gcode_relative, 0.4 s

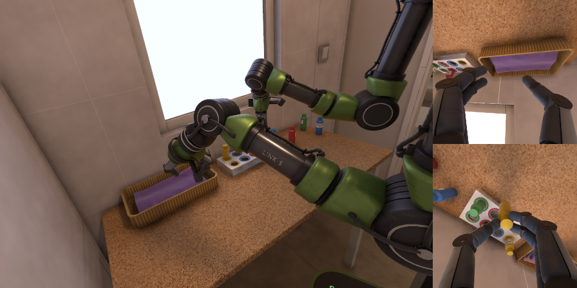R 475 -188 168, 0 3 -100, -33 94 2, 12, tips 0 -14 144, 12 15 146, -12 14 146. L 558 160 192, 44 -38 -82, 65 76 0, 60, tips 0 39 146, 12 -38 147, -12 -38 147. Base. Camera 189 519 517, 52 -72 -45, -84 -53 -13

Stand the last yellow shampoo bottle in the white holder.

T1 G91 G1 X45.0 Y38.3 Z-0.5 A0.0 B0.0 C0.0 S0.0
T1 M100 (thumb) 0.0 1.2 -0.9
T1 M100 (index) 0.0 -1.3 -0.2
T1 M100 (middle) 0.0 -2.1 -0.8
T2 G91 G1 X0.0 Y0.0 Z0.0 A0.0 B0.0 C0.0 S60.2
